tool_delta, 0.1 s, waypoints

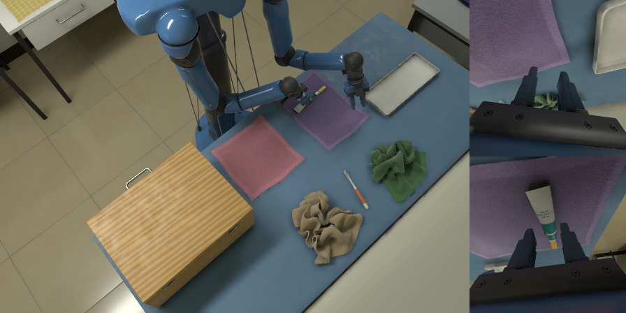R 208 1543 1020, 36 89 30, -64 0 76, 40. L 440 1524 967, 21 91 -35, 97 -14 20, 34. Base. Camera 2425, -6 90 43, 100 7 0

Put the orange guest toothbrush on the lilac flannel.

R560498459516510522500 L437486515504494491500 B500500500
